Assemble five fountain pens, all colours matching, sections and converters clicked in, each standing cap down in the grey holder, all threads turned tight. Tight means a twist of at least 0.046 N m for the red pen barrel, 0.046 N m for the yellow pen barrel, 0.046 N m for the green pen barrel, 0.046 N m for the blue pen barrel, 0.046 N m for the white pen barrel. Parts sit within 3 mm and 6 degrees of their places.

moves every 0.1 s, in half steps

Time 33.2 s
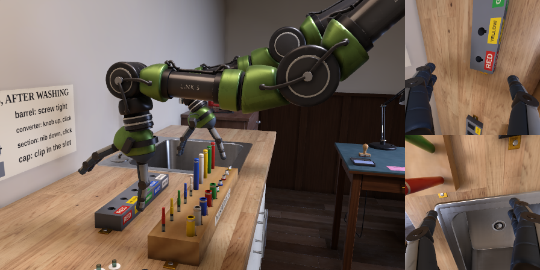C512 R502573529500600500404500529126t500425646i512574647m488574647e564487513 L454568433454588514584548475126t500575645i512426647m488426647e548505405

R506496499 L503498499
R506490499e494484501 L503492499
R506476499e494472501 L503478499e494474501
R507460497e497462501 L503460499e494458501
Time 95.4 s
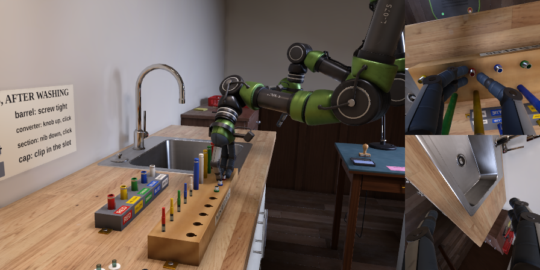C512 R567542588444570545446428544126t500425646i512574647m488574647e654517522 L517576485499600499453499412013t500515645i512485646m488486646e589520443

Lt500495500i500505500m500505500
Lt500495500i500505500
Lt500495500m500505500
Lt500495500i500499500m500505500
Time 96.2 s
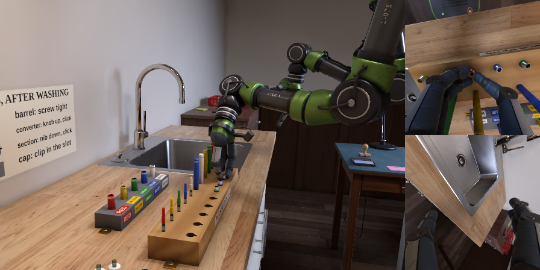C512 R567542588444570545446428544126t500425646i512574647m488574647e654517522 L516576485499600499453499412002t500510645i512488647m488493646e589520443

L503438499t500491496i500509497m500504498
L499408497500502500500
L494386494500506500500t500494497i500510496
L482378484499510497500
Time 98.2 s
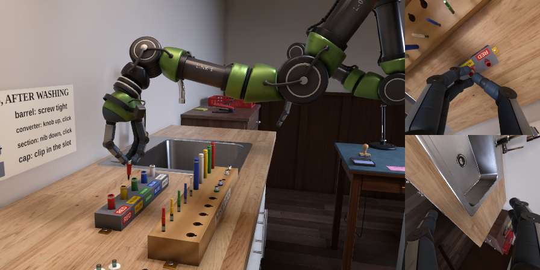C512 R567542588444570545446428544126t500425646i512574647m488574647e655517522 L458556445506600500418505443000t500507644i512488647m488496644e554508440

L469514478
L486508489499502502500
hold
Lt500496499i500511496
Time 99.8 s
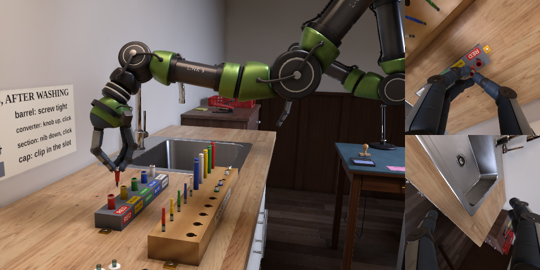C512 R567542588444570545446428544126t500425646i512574647m488574647e655517522 L453558442505600499417504444000t500508645i512489647m488498645e551506440

L492500495501500498500
L485504491504500498500
L481510488
L485512491
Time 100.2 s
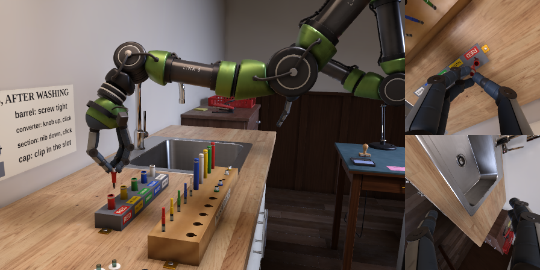C512 R567542588444570545446428544126t500425646i512574647m488574647e655517522 L451559441506600501417506445000t500508645i512489647m488498645e548504439

L493516493
L497518498
L501524498500500500500
L503528499
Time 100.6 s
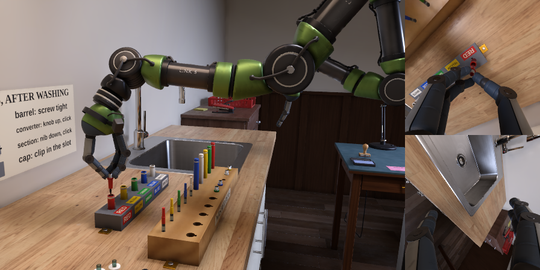C512 R567542588444570545446428544126t500425646i512574647m488574647e655517522 L450562440507600501417506445000t500508645i512489647m488498645e547503439

L503530499
L503530499
L502528501
L502526501
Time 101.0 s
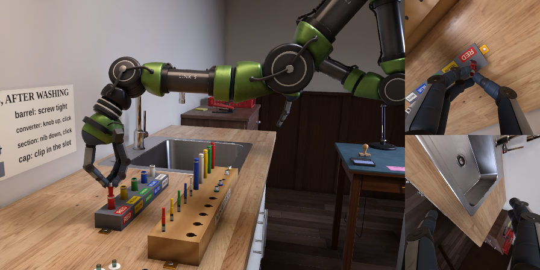C512 R567542588444570545446428544126t500425646i512574647m488574647e655517522 L450567440507600501417506444000t500508645i512489647m488498645e546503439

L502524501
L503522499
L503518499
L503512499
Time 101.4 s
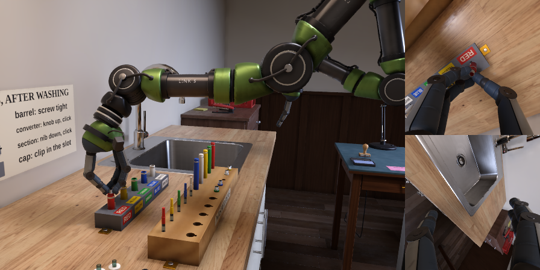C512 R567542588444570545446428544126t500425646i512574647m488574647e655517522 L450571440507600501417506444000t500508645i512489647m488498645e546502439

Lt500495498i500511495
hold
hold
hold
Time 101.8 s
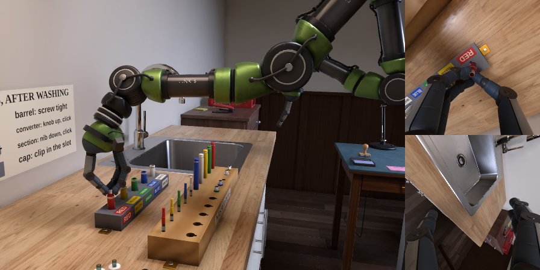C512 R567542588444570545446428544126t500425646i512574647m488574647e655517522 L450571440506600501417506444000t500508645i512490646m488498645e545502439

L503504499t500497499i500505498
L504502500t500499500i500500501m500499500
Lt500502500i500499500m500498500
Lt500503500i500498500m500497500
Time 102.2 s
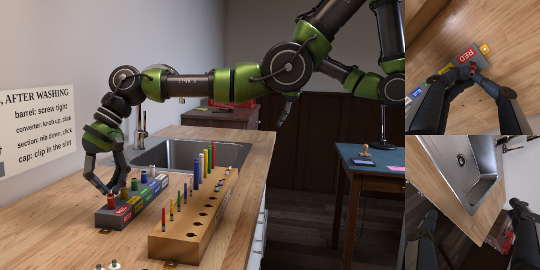C512 R567542588444570545446428544126t500425646i512574647m488574647e655517522 L449571440506600501417506444000t500508645i512488647m488497645e545502439

L503500499t500505500i500497499m500496500
L503498499t500509500i500492500m500489501
L503490499t500512500i500489500m500487501
L504480500501500503500t500508500i500493500m500489501
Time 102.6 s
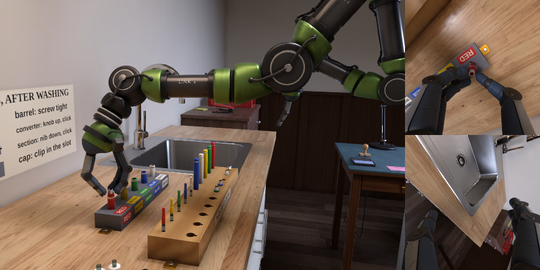C512 R567542588444570545446428544126t500425646i512574647m488574647e655517522 L450571440507600501417506444015t500517645i512482646m488488645e546502439

L509474501500500504500i500499500m500493501
L517472503500500507500
L526478507499500509500t500499500m500498501
L532486508499500509500
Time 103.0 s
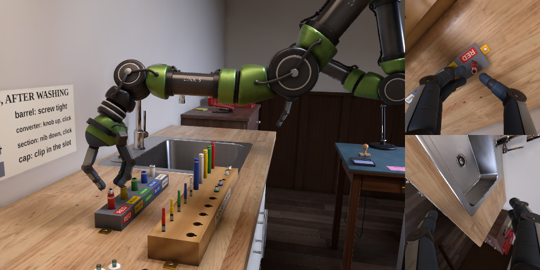C512 R567542588444570545446428544126t500425646i512574647m488574647e655517522 L451568441504600501417503444023t500521645i512480646m488482646e550505439

L530494509
L522498507500500504500
L512502503
L507508500
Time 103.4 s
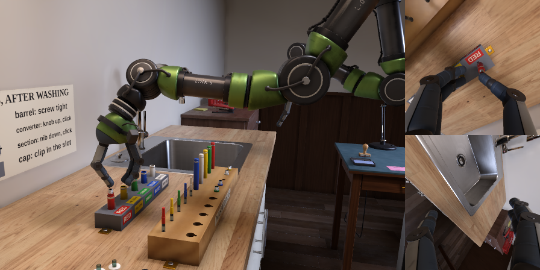C512 R567542588444570545446428544126t500425646i512574647m488574647e655517522 L455567442500600500417501445022t500520645i512481646m488481647e555508439

L503510499
L503514499
L506516499t500501501
L506524499
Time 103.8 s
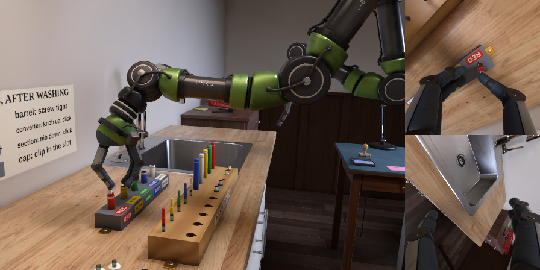C512 R567542588444570545446428544126t500425646i512574647m488574647e655517522 L455568442499600500417500445021t500519644i512481646m488481647e555508439

L508530498
L508536498t500503502
L510536499t500504502
Lt500505503
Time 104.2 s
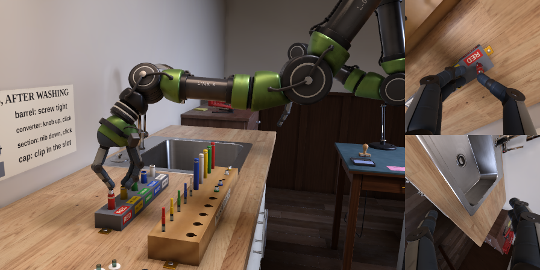C512 R567542588444570545446428544126t500425646i512574647m488574647e654517522 L455569442498600500417498445019t500517644i512481646m488481647e555508439

Lt500506503
Lt500507504
hold
L510534499t500508504
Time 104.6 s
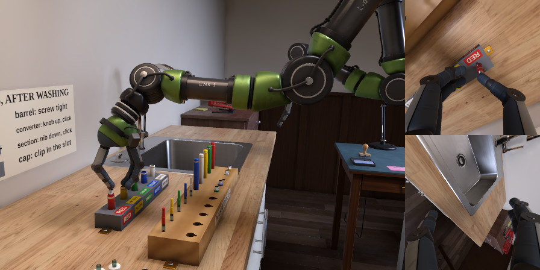C512 R567542588444570545446428544126t500425646i512574647m488574647e654517522 L455569442497600499417497444019t500517644i512481646m488481647e556509439

L510530499t500502501i500502499m500502499
L510522499t500490497i500510497m500511497
L510508499t500479490i500519492m500520492
L510490499t500469482i500526488m500526487
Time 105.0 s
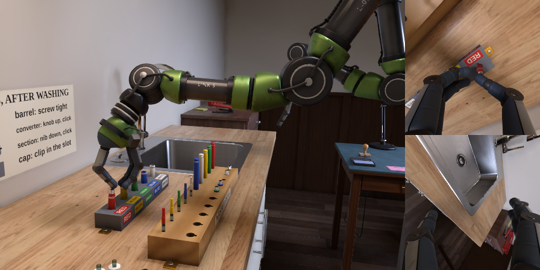C512 R567542588444570545446428544126t500425646i512574647m488574647e654517522 L456570442499600500417499445000t500506639i512492642m488494642e556509439

L516470508502498497500t500475486i500519491m500519490
L525448520501496498500t500516509i500487506m500487506
L547446541500494500500i500486507
L569446564500492500500t500518509i500486506m500486506
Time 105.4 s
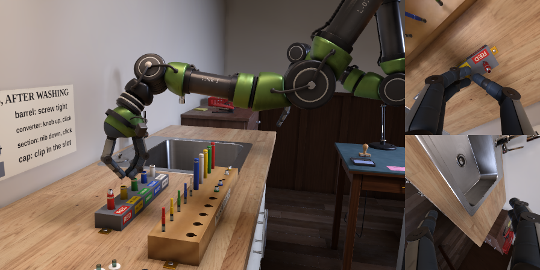C512 R567542588444570545446428544126t500425646i512574647m488574647e655517522 L460563446500600500418500443008t500513644i512487646m488488646e559510440

L583448582500490500500i500493502
L593450593500490500500
L599456599500488500500m500499500
L601458598500486500500
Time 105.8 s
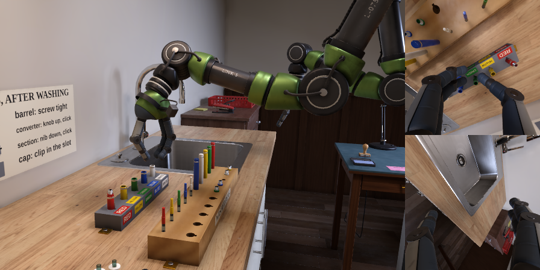C512 R567542588444570545446428544126t500425646i512574647m488574647e655517522 L474555461499600500422499438018t500518645i512483646m488483647e568514443

L603462599501486498500
L605466600501484498500
L606472601499484497500
L605478603498484499500
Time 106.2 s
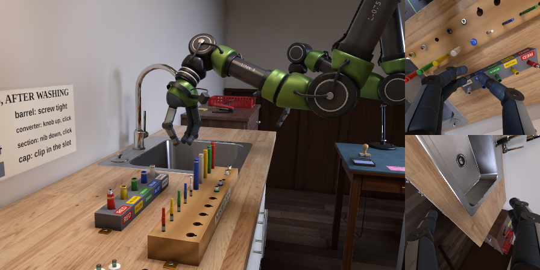C512 R567542588444570545446428544126t500425646i512574647m488574647e655517522 L491549477499600500427499431018t500518645i512483646m488483647e576516447

L605488603498484499500
L605498603500484500500
L604512602501486498500
L600528597501486498500
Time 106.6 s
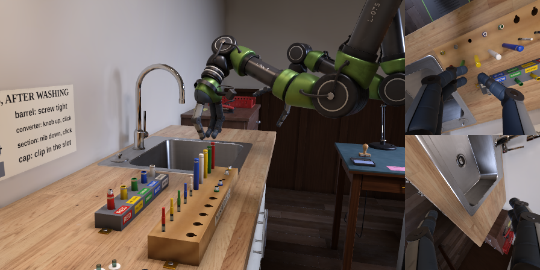C512 R567542588444570545446428544126t500425646i512574647m488574647e654517522 L508549494499600499434498425018t500518645i512483646m488483647e581517451

L590548586501488498500
L578566572500488500500
L561584557500490500500
L545598542500492500500
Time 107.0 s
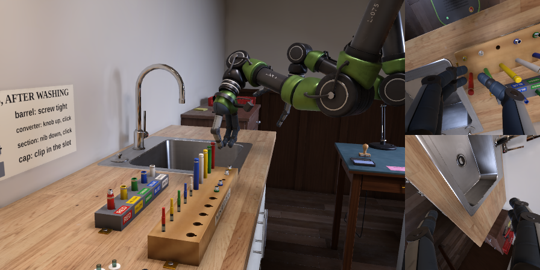C512 R567542588444570545446428544126t500425646i512574647m488574647e654517522 L520561506499600498439498421018t500518645i512483646m488483647e584517454

L531598526501494498500
L518586513
L508564505503496499500
L503542499
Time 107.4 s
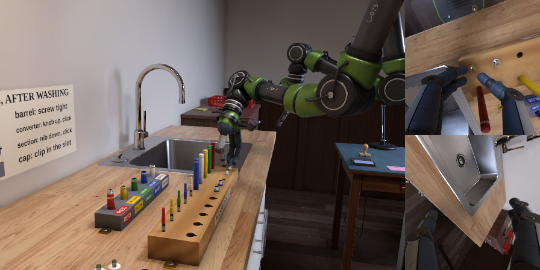C512 R567542588444570545446428544126t500425646i512574647m488574647e654517522 L523574509499600499441499419018t500518645i512483646m488483647e585517454

L501524498
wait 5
L502502497
L500502496
hold
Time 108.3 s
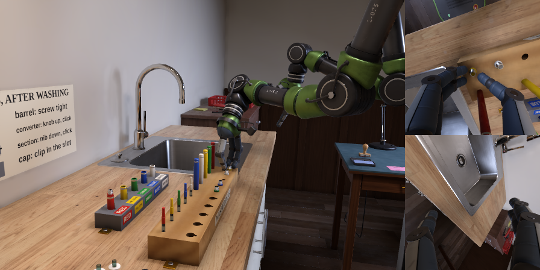C512 R567542588444570545446428544126t500425646i512574647m488574647e654517522 L523576509499600499441499419018t500518645i512483646m488483646e585517454

hold
L500502496t500495500i500504500m500505500
L501502494
Li500504500
L501502494t500495500i500505500m500505500
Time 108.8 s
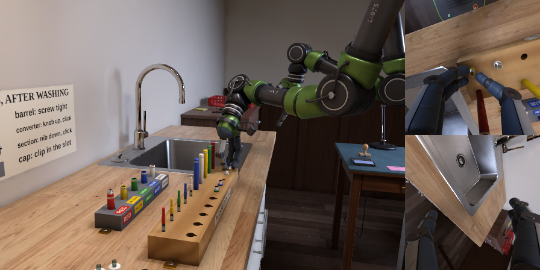C512 R567542588444570545446428544126t500425646i512574647m488574647e654517522 L522576509499600499441499419011t500514645i512486646m488487646e585517454

Lt500495500m500505500
L502502497i500501500m500505500
Lt500495500i500499500m500505500
Lt500495500m500505500
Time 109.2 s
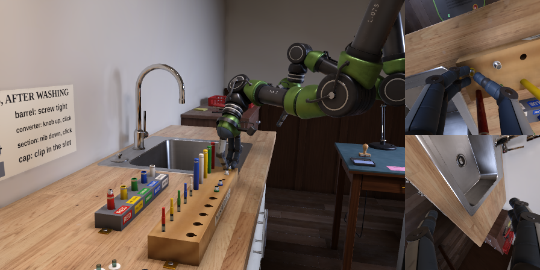C512 R567542588444570545446428544126t500425646i512574647m488574647e654517522 L522576508499600499441499419003t500510645i512487647m488492647e585517454

L502494497t500499499i500502499m500501499
L503486499t500497498i500506498m500502498
L503466499t500495497i500509497m500503498
L501444498t500494497m500504498
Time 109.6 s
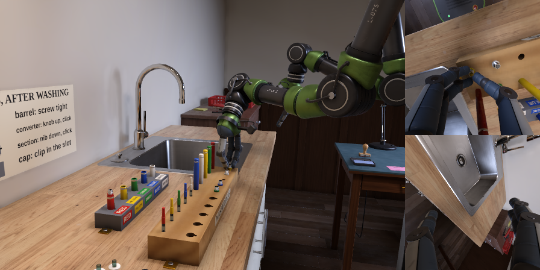C512 R567542588444570545446428544126t500425646i512574647m488574647e654517522 L522575508499600499441499419000t500508645i512488646m488495645e585517454

L499416497500502500500
L495394492498504499500
L485384486498506499500
L474386477499508497500
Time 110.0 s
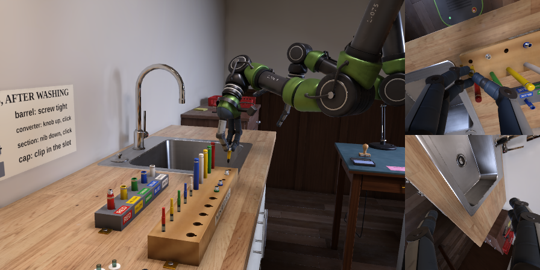C512 R567542588444570545446428544126t500425646i512574647m488574647e654517522 L522559508499600499440499420000t500507644i512488646m488497644e584517454

L460400466501510498500
L448416456501512498500
L430438442501512498500
L416456431499514497500
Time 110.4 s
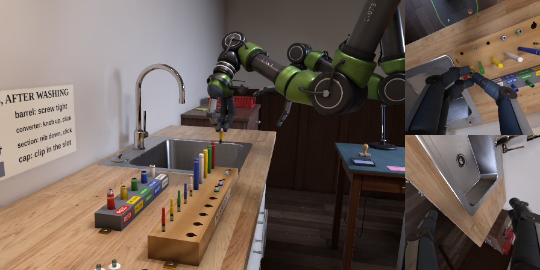C512 R567542589444570545446428544126t500425646i512574647m488574647e654517522 L514545501501600500435500424000t500507644i512488646m488497644e581516455

L403478421499514497500
L396496417499516497500
L394512413501516498500
L393522415501518498500
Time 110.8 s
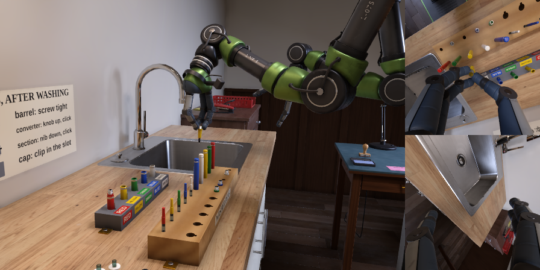C512 R567542588444570545446428544126t500425646i512574647m488574647e654517522 L497543489503600500429502430000t500507644i512488646m488497644e574514453

L394530413501516498500
L395536416501516498500
L396540417501516498500
L398544418501516498500
